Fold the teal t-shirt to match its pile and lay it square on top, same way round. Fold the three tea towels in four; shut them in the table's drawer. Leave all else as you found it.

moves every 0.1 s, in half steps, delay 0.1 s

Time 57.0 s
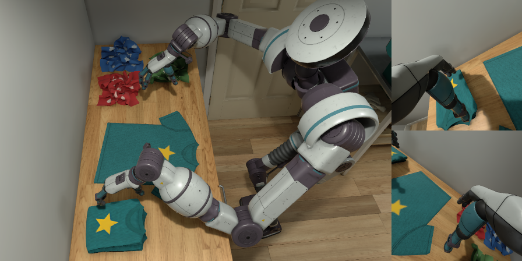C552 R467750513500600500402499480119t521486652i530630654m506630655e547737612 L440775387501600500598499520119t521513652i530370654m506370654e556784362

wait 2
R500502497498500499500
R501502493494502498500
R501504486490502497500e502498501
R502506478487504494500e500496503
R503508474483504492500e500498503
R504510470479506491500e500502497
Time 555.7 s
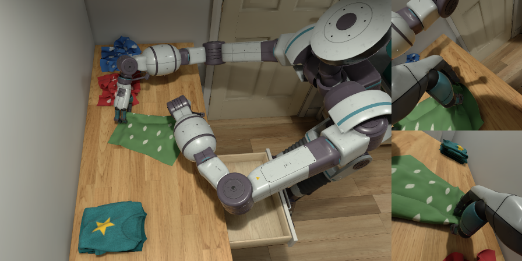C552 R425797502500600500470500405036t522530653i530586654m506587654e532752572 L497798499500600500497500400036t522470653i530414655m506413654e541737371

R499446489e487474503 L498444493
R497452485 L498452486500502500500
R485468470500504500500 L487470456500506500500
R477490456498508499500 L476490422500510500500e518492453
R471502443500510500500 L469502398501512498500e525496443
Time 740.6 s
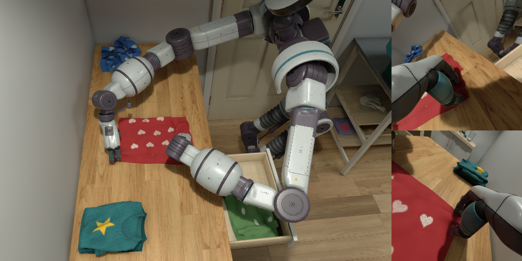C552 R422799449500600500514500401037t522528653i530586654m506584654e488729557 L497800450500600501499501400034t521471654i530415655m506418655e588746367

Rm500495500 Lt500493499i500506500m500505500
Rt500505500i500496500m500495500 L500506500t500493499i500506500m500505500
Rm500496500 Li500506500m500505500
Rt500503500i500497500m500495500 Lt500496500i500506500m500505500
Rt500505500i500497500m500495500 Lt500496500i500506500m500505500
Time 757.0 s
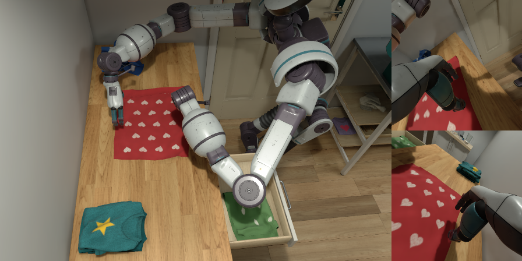C552 R421784492500600499510499401069t521513653i530602654m506602655e487724603 L496785501500600500514500401068t521487653i530398654m505398654e556752381

R503500497 L500500497
R503500497 L500500497
hold
hold
R495512509 L494514508500502500500
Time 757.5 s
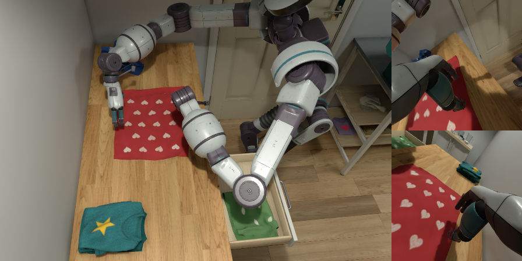C552 R421784492500600499510499401069t521513653i530602654m506602655e487724603 L496785501500600500514500401068t521487653i530398654m505398654e556752381

R489524517501502498500 L489526517
R486534524 L487534523501504498500
R484534523 L485532522500506500500
R487532523500502500500 L487534520500506500500
R488530518 L489532520
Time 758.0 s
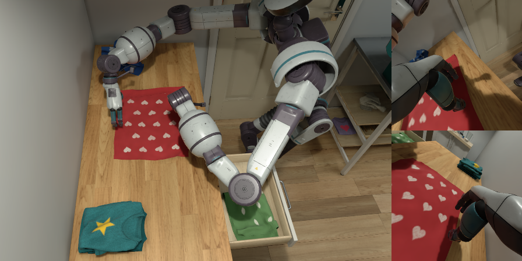C552 R418790496501600500509500400069t521513653i530602654m506602655e487727604 L493792505500600500510500401068t521487653i530398654m505398654e554756385

R493534512 L493536512502502501500
R499536504 L496534505
R500524500 L498524499
hold
R500500500
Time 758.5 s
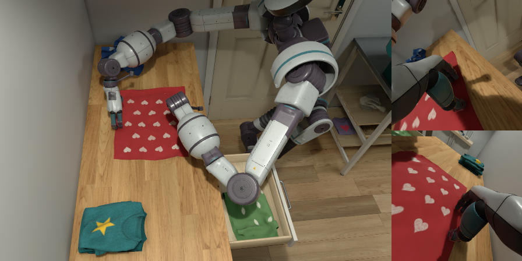C552 R417797498501600500509500400069t521513653i530602654m506602655e489732603 L492799507500600501509501400068t521487653i530398654m505398654e553760388

hold
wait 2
R499500502
Re499492502 L500500503
R499500502
hold
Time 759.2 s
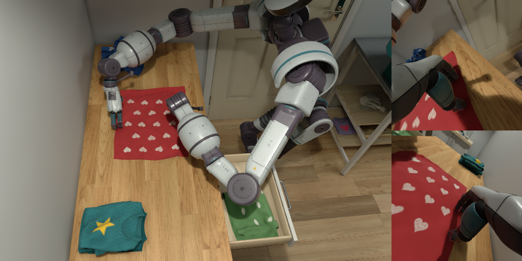C552 R417797499501600500509500400069t521513653i530602654m506602655e488731604 L492799507500600501509501400068t521487653i530398654m505398654e554760388

L500500500
hold
R500502500
R500504500 L500502500
R500506500 L500506500
R500506500 L500508500
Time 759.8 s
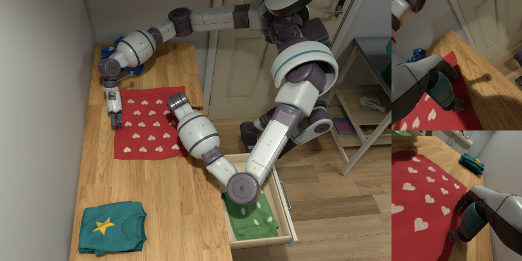C552 R417798499500600500509500400069t521513653i530602654m506602655e488731603 L492799507500600501509501400068t521487653i530398654m505398654e553760388

R500508500 L500506500
R500508500 L500504500
R500508500 L500506500
Rt500501500
hold
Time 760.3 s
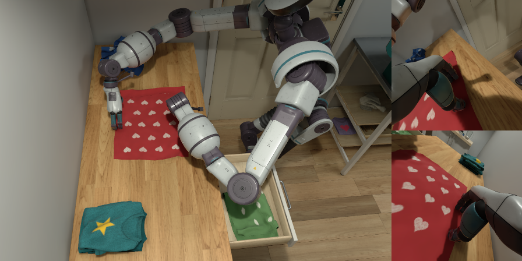C552 R417799498500600499509499400068t521513653i530602654m506602654e489732603 L492800507500600501509501400068t521487653i530398654m505398654e554760388

R499508502m500501500
hold
Li501499500
Rm500501501 Lt501499499m501500500
R500508500t500504500i500496500m500497501 Lt501497500i500504500m500503500
Rt500506500i500495500m500496500 L500506500t500495500i500505500m500505500
Ri500495500m500495500 Lt500495500i500505500
Rt500505500i500495500m500495500 Lt500495500i500505500m500505500
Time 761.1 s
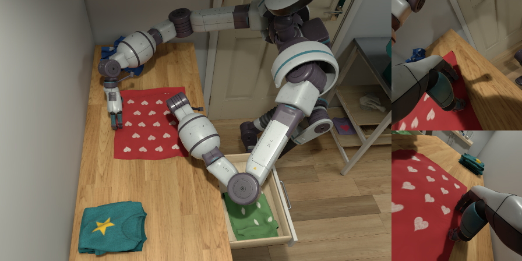C552 R417799498500600499509499400063t521516653i530599654m506599654e489732603 L492800507500600501509501400064t521486653i530401654m506401654e554760388

Ri500495500m500496500 Lt500495500i500505500m500505500
Rt500504500i500495500m500496500 Lt500495500m500505500
Rt500504500i500495500m500496500 Li500505500m500505500
Rt500505500i500495500m500496500 Lt500495500m500505500
Ri500495500m500496501 Lt501495500i500505500m500505500
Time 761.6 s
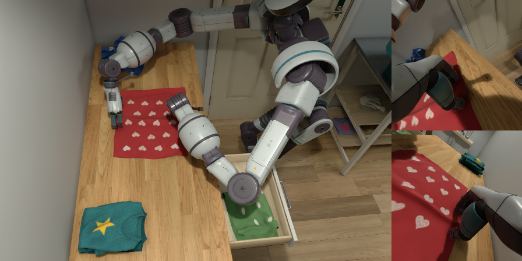C552 R417799498500600500509500400053t521519653i530592655m506593654e488731603 L492800507500600501509501400055t521482653i530406654m506408654e554760388

Rt500505500i500495500m500496501 Lt501495500i500504500m500505500
Rt500505500i500495500m500496500 Lt501494500i500504500m500505500
Rt500505500i500495500m500495500 Li500504500m500505500
Rt500505500i500495500m500495500 Lt500494500i500505500m500505500
Rt500505500i500495500m500496500 Lt500494500m500505500
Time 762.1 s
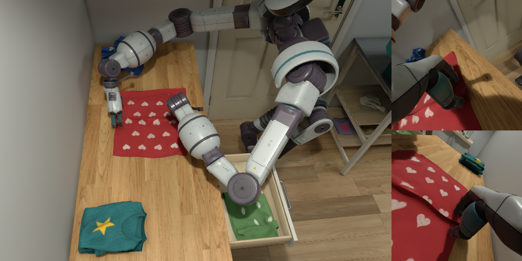C552 R417799499500600500509500400042t521523653i529585655m506586654e488731603 L492800507500600501509501400045t521479653i530411654m506416654e554760388

Rt500506500i500495500m500496500 L498506499t500494500i500505500m500505500
R500508500t500506500i500494500m500496500 Lt500493500i500505500m500505500
Rt500506500i500494500m500496500 Lt500493500i500505500m500505500
Rt500506500i500494500m500496501 L499506502t500493500i500505500m500505500
Rt501507500i500494500m500496501 Lt500492499i500505500m500505500
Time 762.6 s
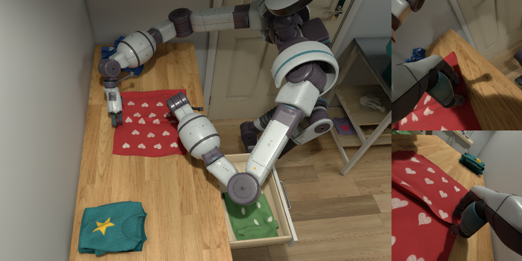C552 R417799498500600500509500400030t521528654i529577655m506580654e488731603 L492800507500600501509501400033t521474654i530418655m506424654e554760388

Rt501507500i500494500m500495500 Lt500491499i500505500m500505500
Rt500507500i500493500m500494500 Li500505500m500505500
Rt500507500i500493500m500494500 Lt500494500i500506500m500505500
R500508500t500508500i500493500m500495500 Lt500495500i500506500m500505500
Rt500508499i500492499m500494500 Lt500495500i500506500m500505500
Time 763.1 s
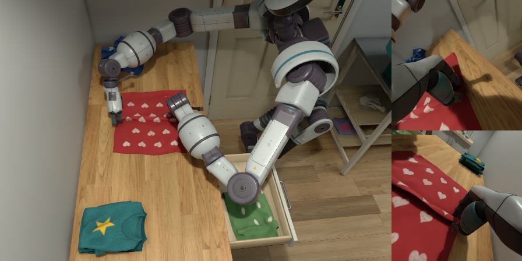C552 R417798499500600500509500400015t521535654i529569655m506573655e488731603 L492800508500600501509501400018t521466653i530423655m506431655e554760388

Rt500508499m500495499 Lt500494500i500507500m500505500
Rt500508500i500495499m500495500 Lt500494500i500507500m500505500
Rt500504500m500495500 Lt500494500i500508499m500504500
Rt500501499m500495500 Lt501494500i500508499
Rt501506498m500499499 Lt501493500i500508499
